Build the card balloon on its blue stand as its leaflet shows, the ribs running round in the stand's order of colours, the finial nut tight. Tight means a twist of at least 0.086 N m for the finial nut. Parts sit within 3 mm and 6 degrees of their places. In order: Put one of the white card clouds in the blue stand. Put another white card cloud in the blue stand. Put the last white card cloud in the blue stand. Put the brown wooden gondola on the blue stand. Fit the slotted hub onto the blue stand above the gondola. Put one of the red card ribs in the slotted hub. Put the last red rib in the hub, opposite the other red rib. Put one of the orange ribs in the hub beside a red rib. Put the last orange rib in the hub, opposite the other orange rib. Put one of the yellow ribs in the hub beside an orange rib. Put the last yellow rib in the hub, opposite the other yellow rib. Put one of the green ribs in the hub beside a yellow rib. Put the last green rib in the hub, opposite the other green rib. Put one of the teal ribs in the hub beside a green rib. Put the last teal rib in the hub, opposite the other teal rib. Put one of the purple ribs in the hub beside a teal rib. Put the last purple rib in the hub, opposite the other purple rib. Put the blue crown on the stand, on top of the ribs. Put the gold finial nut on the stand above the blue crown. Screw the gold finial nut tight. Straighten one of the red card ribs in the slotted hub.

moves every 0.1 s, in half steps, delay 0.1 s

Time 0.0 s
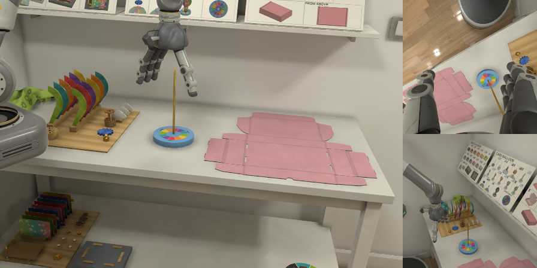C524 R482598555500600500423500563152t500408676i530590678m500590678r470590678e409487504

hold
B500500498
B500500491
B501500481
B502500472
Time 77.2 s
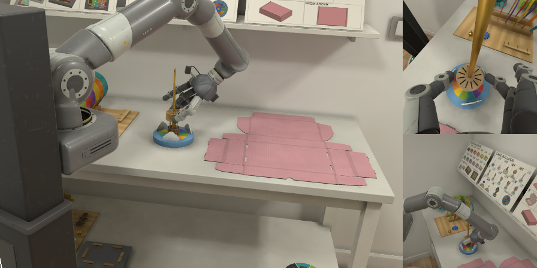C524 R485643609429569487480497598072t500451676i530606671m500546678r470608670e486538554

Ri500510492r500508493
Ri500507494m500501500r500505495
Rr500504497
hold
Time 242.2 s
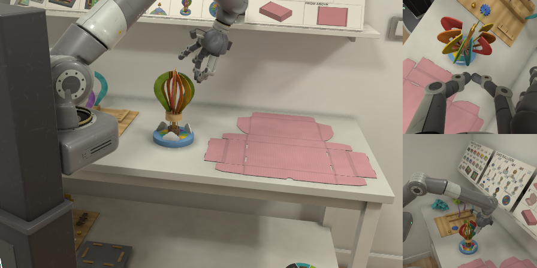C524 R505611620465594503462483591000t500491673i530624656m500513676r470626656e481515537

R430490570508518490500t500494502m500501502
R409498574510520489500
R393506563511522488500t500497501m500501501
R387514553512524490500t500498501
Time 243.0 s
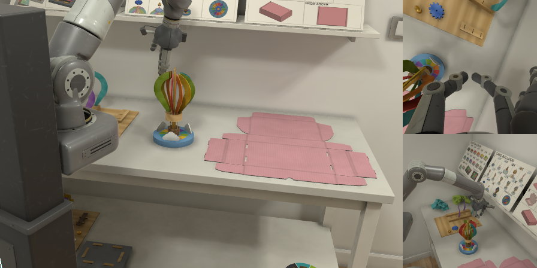C524 R466613645482596523488475596006t500484676i530624656m500514678r470625657e459504543

R385528539507520489500
R389530542504520488500
R389528542503520489500
R390528543501518487500
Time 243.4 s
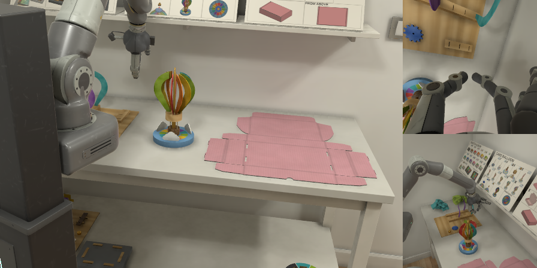C524 R441620654495596528501472596008t500483676i530624656m500515678r470625657e442503550

R405522541500516488500
R422520537499512491500
R444518528498508494500
R460516518500506496500
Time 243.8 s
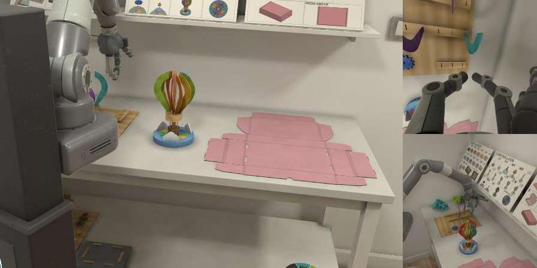C524 R420625663505596527511472595008t500483676i530624656m500515678r470625657e425509559

R474514512
R484514505
R495506503500500500500
R498502501
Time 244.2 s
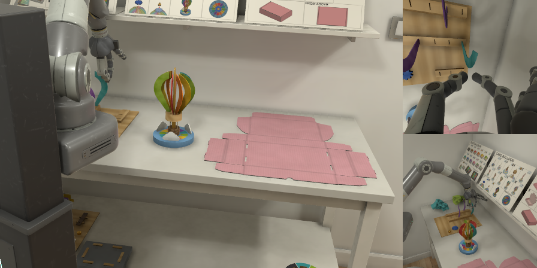C524 R414629666508596527513473595008t500483676i530624656m500515678r470625657e419513563

hold
hold
hold
R494512502498502501500t500498500m500501500
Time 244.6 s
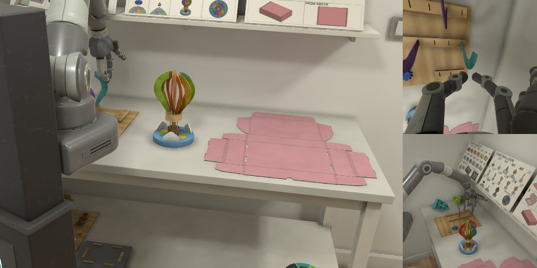C524 R414629666508596526513473595008t500483676i530624656m500515678r470625657e419513563

R487526506
R485528507
R488520503
R494512499
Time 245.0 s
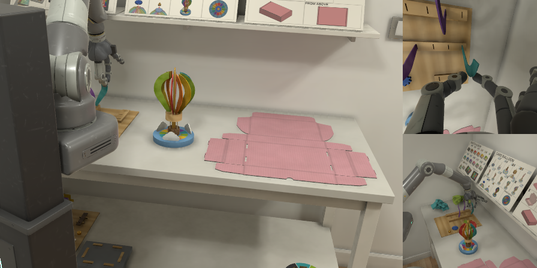C524 R411634668508596525514474595011t500482676i530624656m500516678r470625657e418516565

R497508499
hold
hold
R500500500
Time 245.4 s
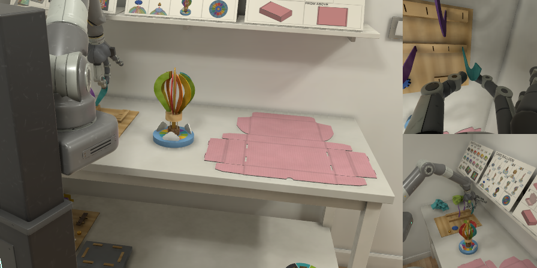C524 R410635667508596525514474595011t500481676i530624656m500516678r470625657e417517566

R500500500
Rt500512497m500488496r500501499
Rt500514496m500487495
Rm500488495
Rt500513495m500489495
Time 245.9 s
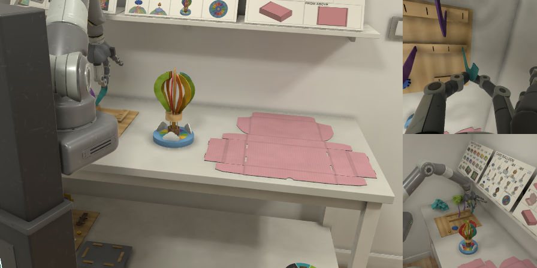C524 R410635667508596526514474595000t500488675i530624656m500509676r470626656e417517566

Rt500516493m500487494
hold
Rt500515493
hold
hold
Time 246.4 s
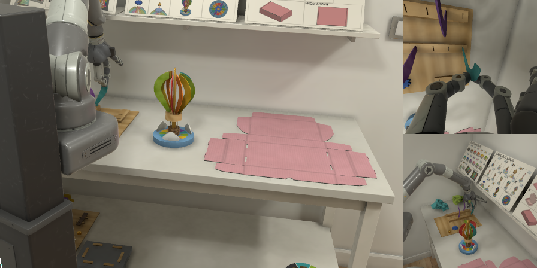C524 R410635667508596525514474595000t500491674i530624656m500511676r470626656e417517566

hold
R500486500
R500470500
R502460499
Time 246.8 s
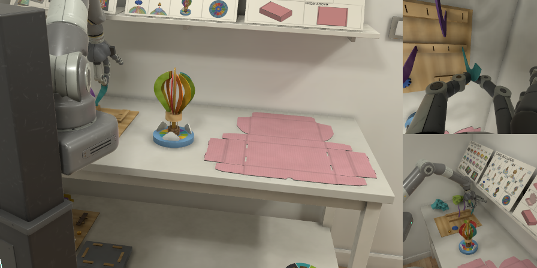C524 R410633668508596526514474595000t500491674i530624656m500511676r470626656e417517566

R503460498500502500500
R508468490501512502500
R511476479501522502500
R515484464501534502500
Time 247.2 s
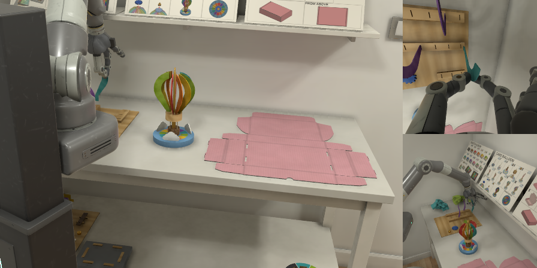C524 R412626666509596526520473594000t500492674i530624656m500511676r470626656e417513562

R522488456501546502500
R526488448501556502500
R529486444501562502500
R530486443504566502500
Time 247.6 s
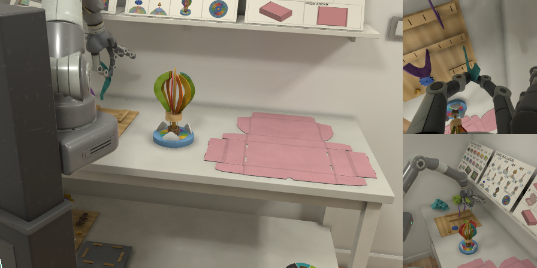C524 R417623656516596523554472580000t500492674i530624656m500511676r470626656e413507556

R530486443503566501500
R530488443501564502500
R530488443501564502500
R532488442503566501500
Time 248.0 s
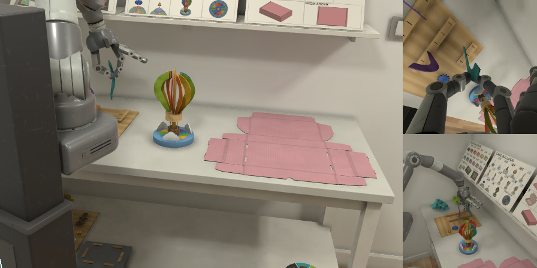C524 R424620643523596515586472543000t500492674i530624656m500511676r470626656e408502549

R530486443502564499500
R530486443502564499500
R531488445502564499500
R533488444502564499500e500490486
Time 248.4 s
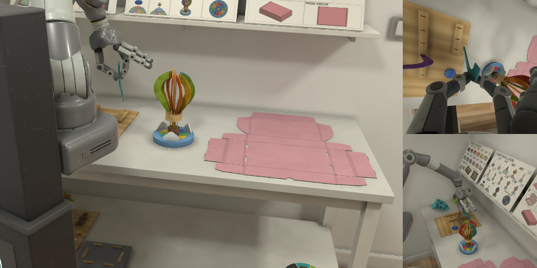C524 R431617630528596505596472495000t500492674i530624656m500511676r470626656e406499543

R533488444502564499500e503488486
R536488444502564499500e501490487
R536490444502564499500e503494489
R537490446503564498500
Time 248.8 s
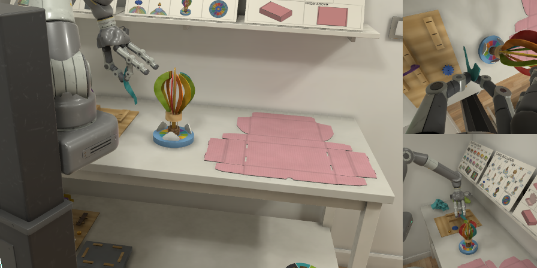C524 R438614617528596494582473449000t500492674i530624656m500511676r470626656e406496539

R540490447503564498500
R543492449503564498500
R545492455502562496500
R547490470504554495500
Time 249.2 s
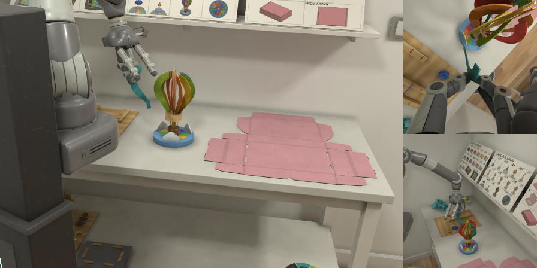C524 R447612606523596484547475415000t500492674i530624656m500511676r470626656e408494536

R548488486508546495500
R542490499508536495500
R535494506507524493500
R527500509505514492500
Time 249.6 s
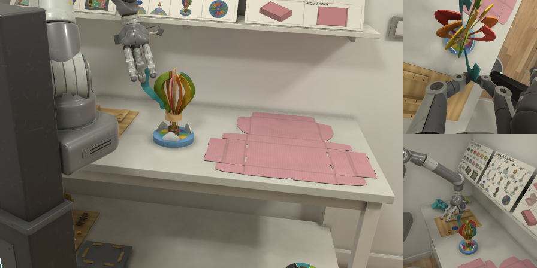C524 R457610603521596483516479404000t500492674i530624656m500511677r470626656e409494536

R521504508504510495500
R515506505
R509506504502502499500
R504504502
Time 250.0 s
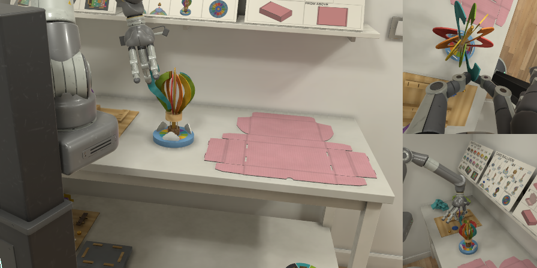C524 R461611605523596484509481402000t500492674i530624656m500511677r470626656e409495538

hold
hold
R502502499497500499500
R504504500496500500500
R504508502
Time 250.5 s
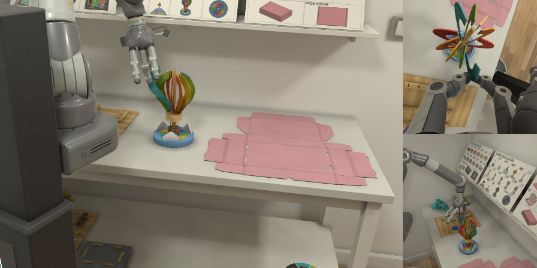C524 R462611605523596483509481402000t500492674i530624656m500511677r470626656e409496539

R503512501
R501510497
R499506498
R497502499
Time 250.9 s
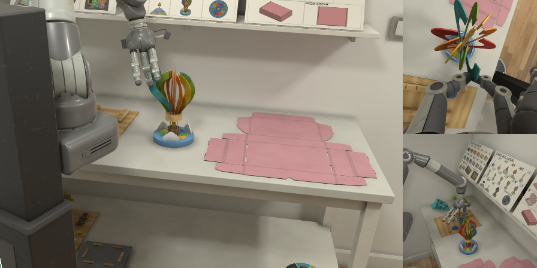C524 R462614605523596482509479403000t500492674i530624656m500511677r470626656e409497541

R494500499498500501500
R493500500
R494500499499500503500
R494500499
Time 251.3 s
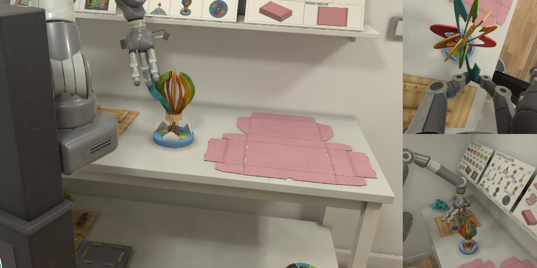C524 R461614605522596481509479403000t500492674i530624656m500511677r470626656e409497542

R496500498499496503500
R503498489500482507500
R512496481497468511500
R518494477495460515500
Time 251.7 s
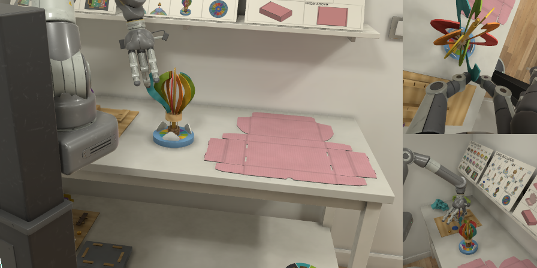C524 R461614604520596482515479403000t500492674i530624656m500511677r470626656e410496540

R522494482493462516500
R525492498491478520500
R530492510488494526500
R527496513489500524500
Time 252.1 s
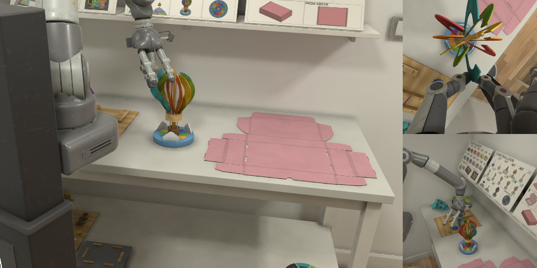C524 R465612600513597482542478412000t500492674i530624656m500511677r470626656e417494538

R521500511493500516500
R507500503498500508500
R500500500
hold
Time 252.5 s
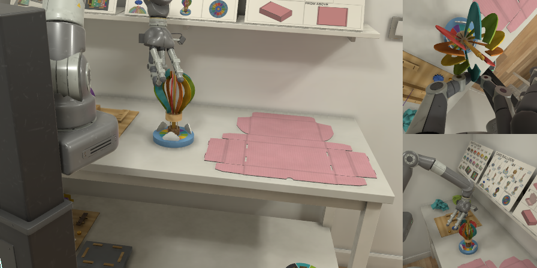C524 R469612603501597476545479413000t500492674i530624656m500511677r470626656e422498545

hold
R499500503499502498500
R499502506498504497500
R497504507498504494500
R496504505501502490500
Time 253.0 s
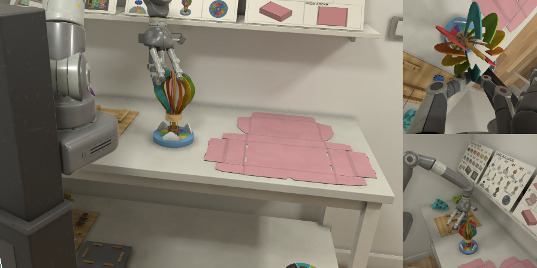C524 R469612603501597476543478413000t500492674i530624656m500511677r470626656e422498546

R497504499503500486500
R496506498505500485500
R496508498508500486500
R499508498507500489500
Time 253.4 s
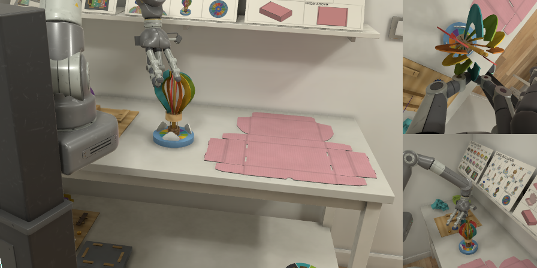C524 R468613604510597478540476412000t500492674i530624656m500511677r470626656e418498545

R500508500505500490500
R500508500504500491500
R500506500
R501504497501498497500
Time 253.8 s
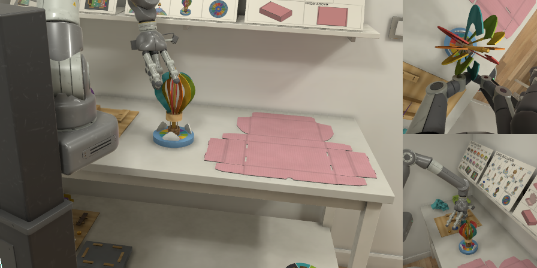C524 R468615604518597482538476411000t500492674i530624656m500512677r470626656e415496542

hold
R500502500500500500500
hold
hold
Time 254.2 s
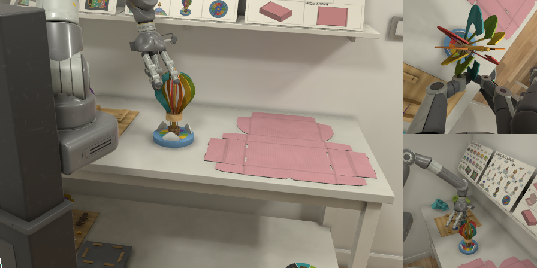C524 R468616603519597482539476411000t500492674i530624656m500512677r470626656e415496542

Rt500510495m500488495
Rt500503499m500496499
Rt500499500m500501500
hold
hold
